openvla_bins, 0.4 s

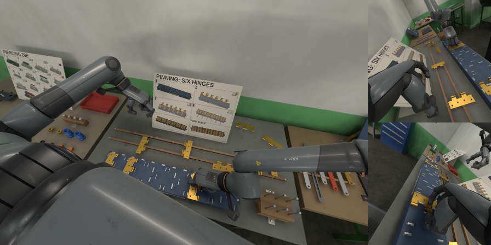R 66 264 581, -10 60 79, -88 -42 21, 6, tips 17 30 108, 25 63 109, 6 44 74, -13 40 66. L -190 -35 641, -4 75 66, -100 -8 3, 30, tips 17 -15 108, 27 -78 109, 6 -44 75, -13 -40 67. Base. Head 26 54. Camera 675, 0 -59 -81

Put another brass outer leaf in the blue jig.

135 113 119 126 134 136 16 128 128 128 128 127 128 128 128 128 128 128 128 128 128 128 128 128 128 80 128 128 128 128 128 128 128 128 128 128 128 128 128 128 128 128 128
